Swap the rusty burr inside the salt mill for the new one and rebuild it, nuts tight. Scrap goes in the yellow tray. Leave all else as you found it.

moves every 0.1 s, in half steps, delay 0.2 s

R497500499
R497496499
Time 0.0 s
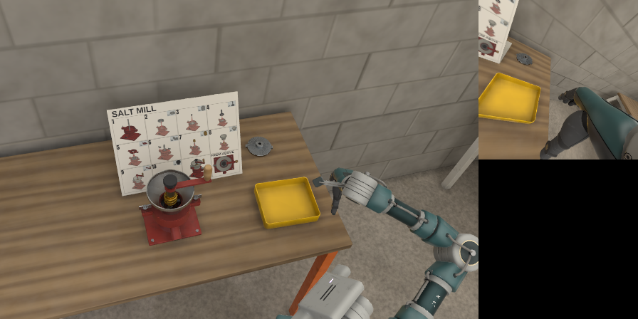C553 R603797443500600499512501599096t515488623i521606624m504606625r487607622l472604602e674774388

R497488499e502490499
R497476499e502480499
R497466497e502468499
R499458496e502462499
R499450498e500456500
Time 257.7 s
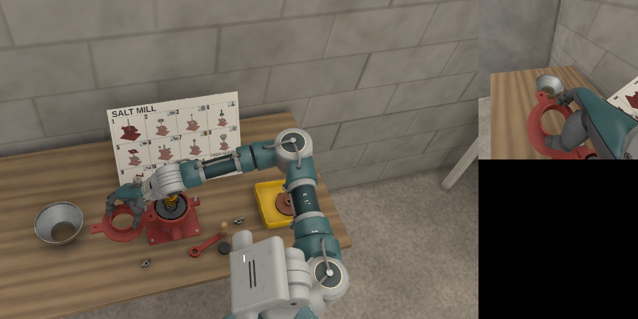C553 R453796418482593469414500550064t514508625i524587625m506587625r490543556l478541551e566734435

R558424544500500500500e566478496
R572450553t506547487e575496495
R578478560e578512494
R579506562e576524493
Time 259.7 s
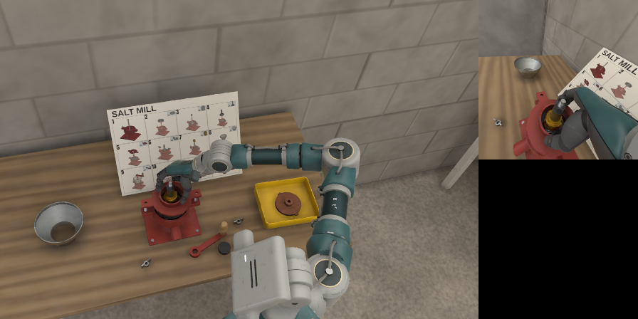C553 R483807442481593469414499551064t515508625i524587625m506587625r490543556l478541551e593743433

R498500494501502497500
R495502493
R495500493499502498500
hold
R501496497i497474496m501476495
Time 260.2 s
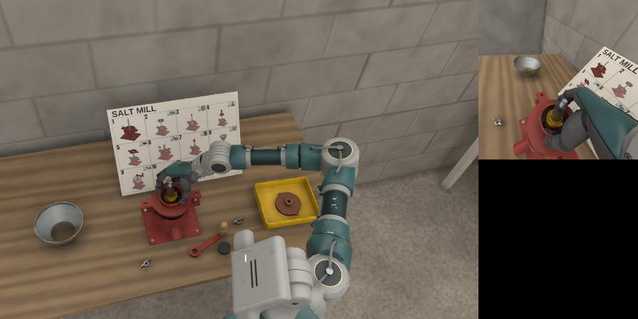C553 R482808442482593469414500551064t515508625i524587625m506587625r490543556l478541551e592743433

hold
hold
hold
hold
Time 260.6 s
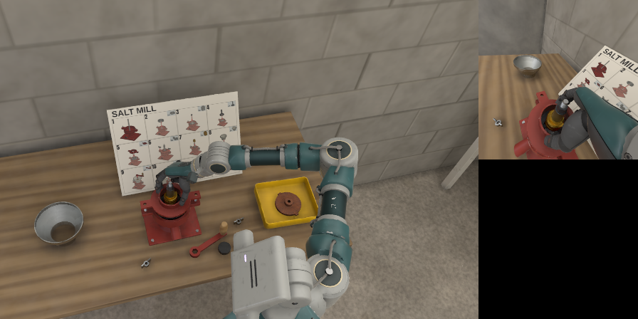C553 R482809442482593469414501552064t516508625i523587625m507587625r490543556l478541551e592743433

R501498497
R501500497502498499500
R501502497
R499502496
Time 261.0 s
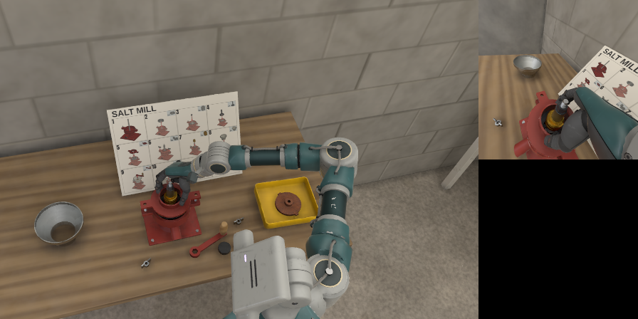C553 R482809442482593469414501552064t516508625i523587625m507587625r490543556l478541551e592744433

R499502496
R499500498
R501498497500496500500
R501498496501494502500
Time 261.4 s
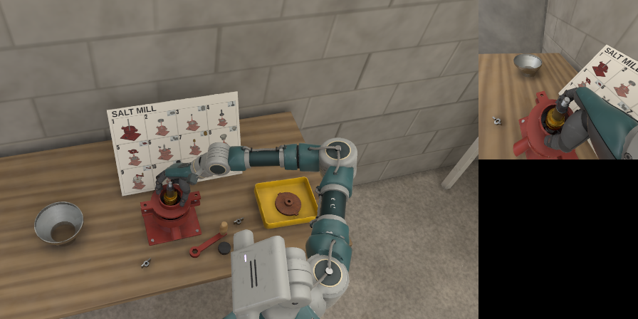C553 R482810442483594469414501551064t516508625i523587625m507587625r490543556l478541551e592744433

R501498496501502502500
R501498496500510500500
R499496496500506500500e496492501
R499498498500498500500
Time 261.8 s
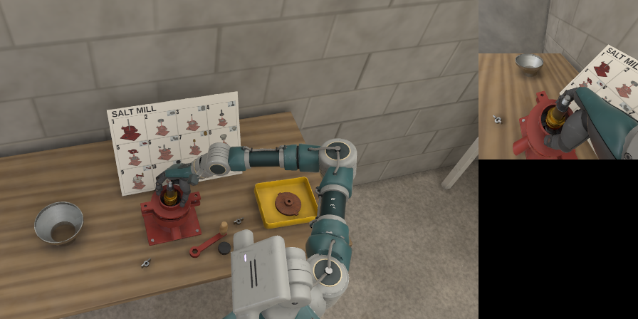C553 R482811442482594469413500550064t516508625i523587625m507587625r490543556l478541551e592745433

R499500498
R501504497
hold
hold
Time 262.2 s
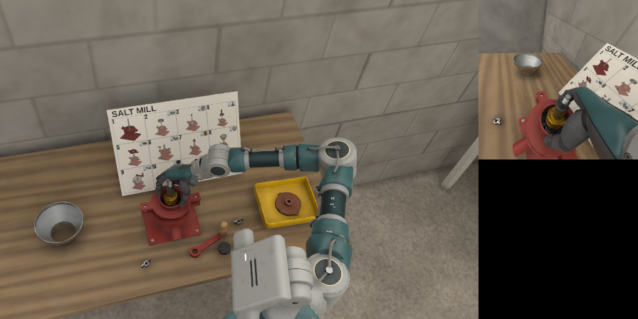C553 R482812442482593469414500551064t516508625i523587625m507587625r490543556l478541551e592744433

hold
R499502496
R499508496
R501512496
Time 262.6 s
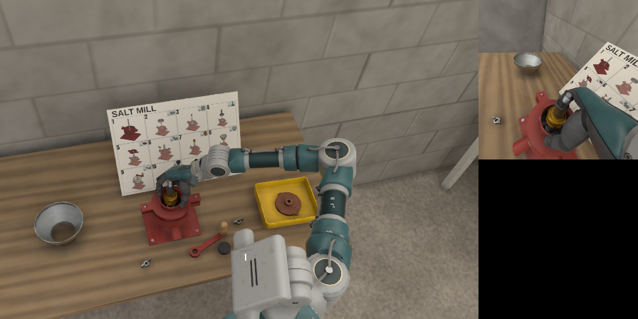C553 R482813442482593469414500551064t516508625i523587625m507587625r490543556l478541551e591744434

R501508497
hold
R499498498
hold
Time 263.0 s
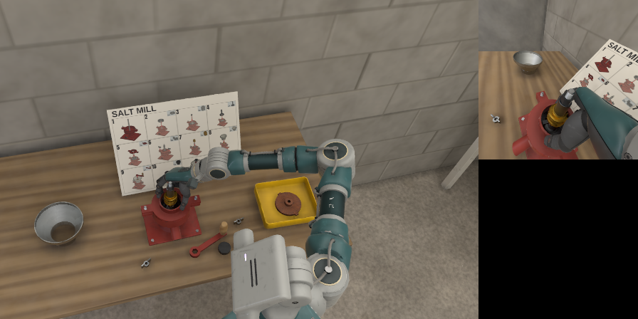C553 R482816442482593469414500551064t516508625i523587625m507587625r490543556l478541551e591746434

hold
R499500496t503537493i498481498m500482497
Rt501513499i499493500m500494499
Rt500499500i500501500m500501500
Rt500499500i500501500m500501500
Rt500499500i500502500m500502500
Rt500499500i500502500m500502500
Rt500496499i500506500m500506500r500499501l500499501
Rt500490499i500510500m500510500r500499502
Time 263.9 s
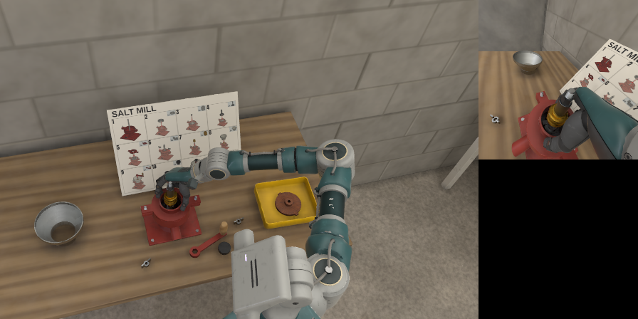C553 R482816442482593469414500551070t515504624i523589625m507589625r490543556l478541551e591746434

Rt500491500i500510500m500510500r500498506l501498505
Rt500495500i500505500m500505500r500499504l501499504
R501496496t500507501i500496500m500496500r500499508l501499507
R501478496t500514501i500489500m500489500
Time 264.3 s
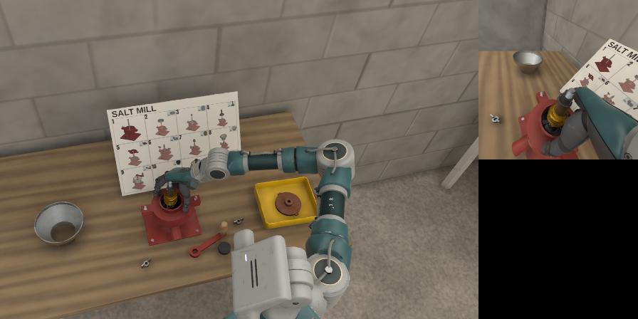C553 R482816442482593469414500551090t515495624i523600625m507600626r490541560l478540554e591746434

R499454496t500513500i500489500m500489500
R499428498t500511500i500489500m500488500
R501412496t500510500i500488500m500488500e511464496
R497396491502500499500t500511500i500489500m500488500e507454495
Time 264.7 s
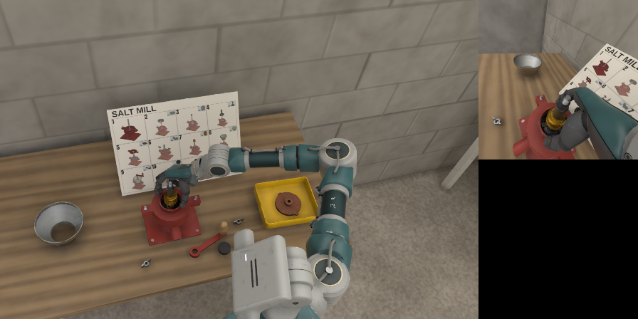C553 R482807442482593469414500551063t515509625i523587626m507587626r490541566l479539560e592743433

R493394479503502497500t500510500i500488500m500488500
R482414453508508493500t500509500i500490500m500494500
R471442430514514491500t500502500i500495500m500494500
R464474415517516488500t500503500i500497500m500496500
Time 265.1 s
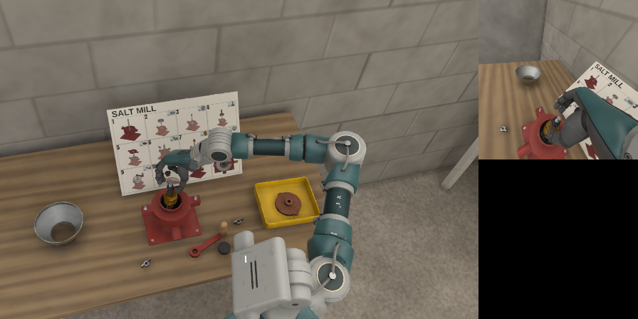C553 R481787438483595473415500553036t515521625i523572626m507573626r490541566l479539560e593733432

R463500413517518488500t500504499i500497499m500496499
R465530417517518488500t501513497i500492499m499494498r500500498l500500498
R469556422515516488500t500501500i500499500m499500500r500499500l501500500
R474582437511514490500m500501501l500500501e408514504
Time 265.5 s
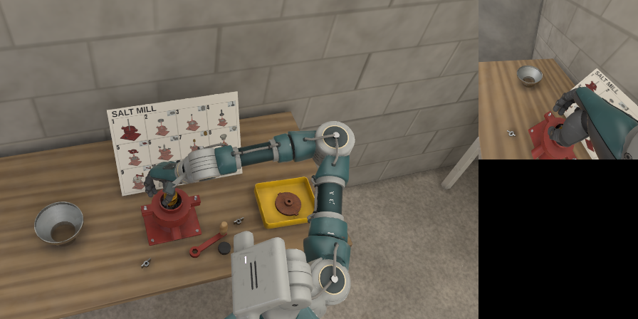C553 R475785423488598485422500562028t515525624i523568625m507569625r490541566l479539560e583727433

R479598452509510490500r500500501l500500501e417532504
R484606461508508493500e424546501
R487608462506508494500e429558497
R487606462506508494500e430562493
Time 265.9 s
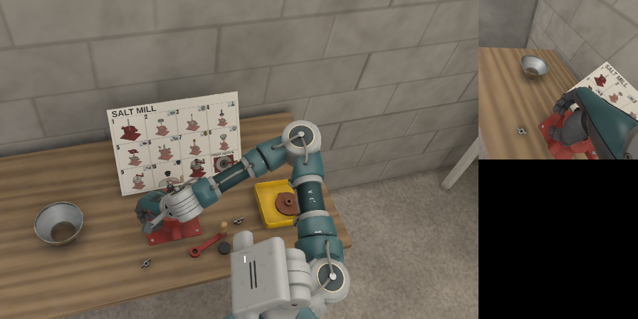C553 R469806411495600494428500570028t515525624i523568625m506569626r490540566l478539560e561732434

R485604463506508494500e430568488
R486596467506506494500
R490586472505506496500
R495562485504504499500e468542486
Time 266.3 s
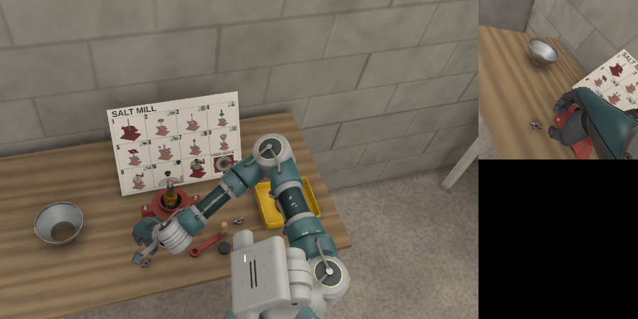C553 R467825405498600498432500573028t515525625i523568625m506569626r490540566l478539560e550742433

R499540492
R499518496
hold
R499498498
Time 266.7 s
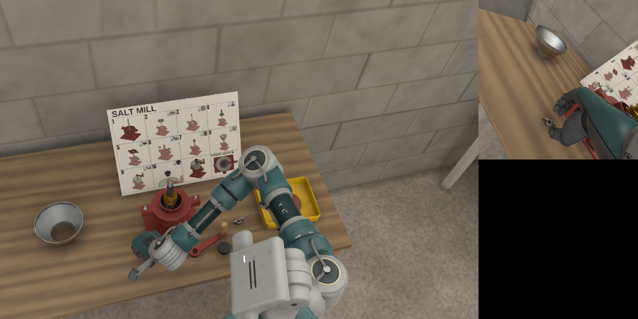C553 R466837402500600500433500574028t515525625i523568625m506569626r490540566l478539560e543752430

hold
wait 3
R500512500501490497500
R501526502501480497500
R501532504500480500500
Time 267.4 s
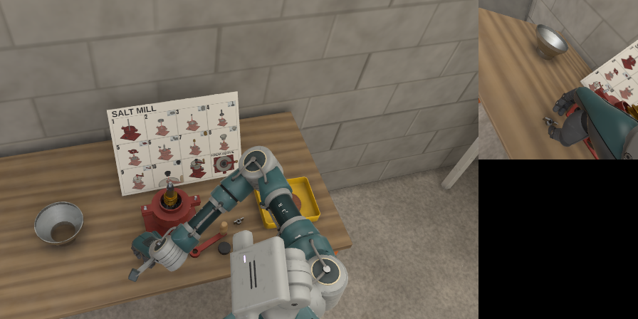C553 R466838402500600500431500573028t515525625i523568625m506569626r490540566l478539560e543752430

R503528501500488500500
R501522497500494500500
R499516496
hold
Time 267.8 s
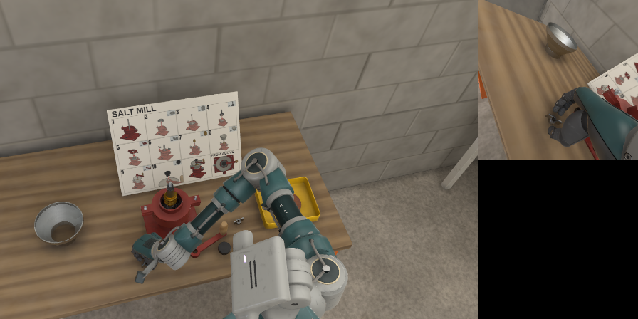C553 R466844403501600500424500565028t515525625i523568625m506569626r490540566l478539560e544755430

R499502498
hold
Rt500506500i500495500m500494500
hold
Rt500507500i500495500m500494500
Rt500506500i500495500m500494500
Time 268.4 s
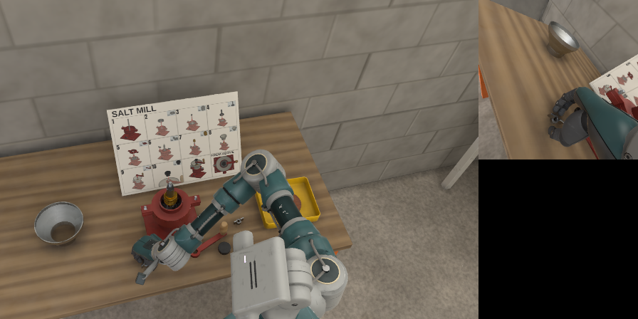C553 R466845403500600500424500565025t515526625i523566625m506566626r490540566l478539560e544756430

Rt500507500i500495500m500494500
Rt500507499i500495500m500494499
Rt500508499i500495500m500494499
Rt500504499i500494500m500499500
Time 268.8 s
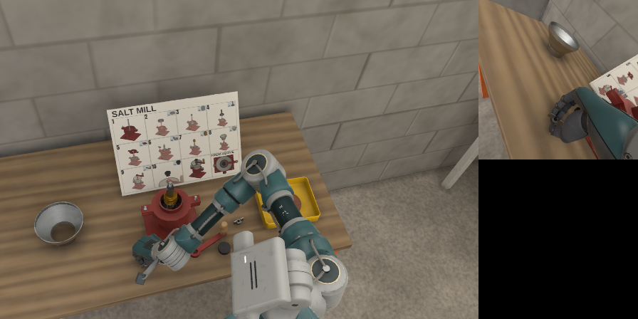C553 R466844403500600500424501565013t515530625i523560626m506558626r490540566l478539560e544756430

Rt501508498i500498499m500499499
Rt501512496i499497498m500497498r500500498l501500498
Rt502516495i499496497m499495497r500500497
Rr500500497l501500497
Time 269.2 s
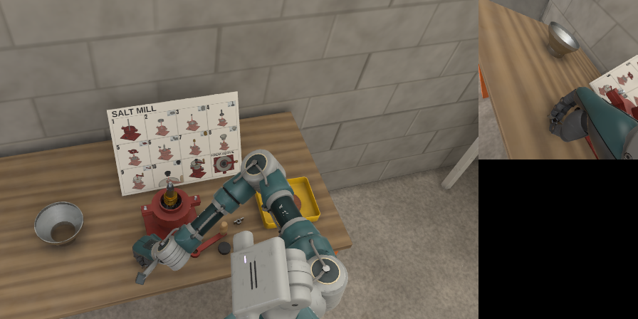C553 R466844403500600500424500565010t515531625i524557626m506556626r490540566l478539560e544756430

Rt501512497i499494498m500494498r500500497
Ri498493498m500495498r500500497l501500497
Rr500500497
hold
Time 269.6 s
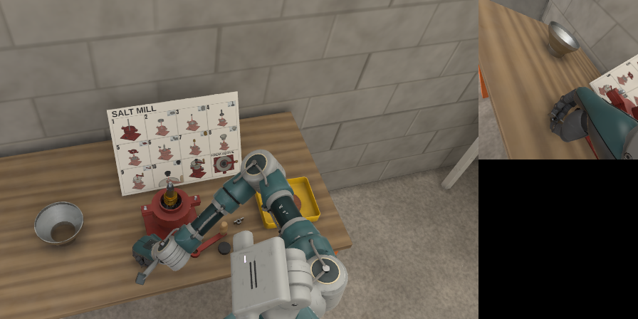C553 R466845403500600500424500565008t515534624i524559625m506556625r490540562l479539556e544756430

Rr500501497l500500498
R501492497
R500472500e499476503
R499444509t501512496r500501498l500501498e506458506
